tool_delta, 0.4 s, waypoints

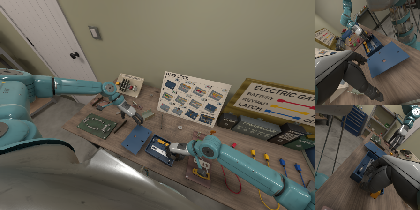R 82 592 162, -12 99 -12, -88 -5 48, 24, tips 14 27 125, 21 65 125, 4 66 124. L -154 529 347, 0 100 0, -93 0 37, 96, tips 16 13 123, 22 -106 124, 4 -107 126. Base. Camera 620, 0 75 67, 100 0 0

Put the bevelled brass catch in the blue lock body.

R499500501500500500502t500498500i500501500m500501500 L500500500t500500500i500500500m500500500 B500500500
